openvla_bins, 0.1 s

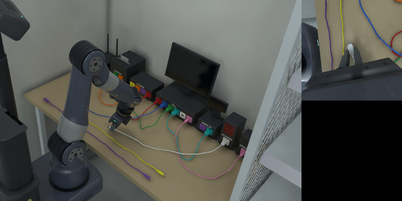R -168 121 1673, -40 61 69, 47 -51 72, 16. Base. Camera 1969, 8 -79 -61

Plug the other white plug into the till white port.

139 120 124 127 142 138 0 128 128 128
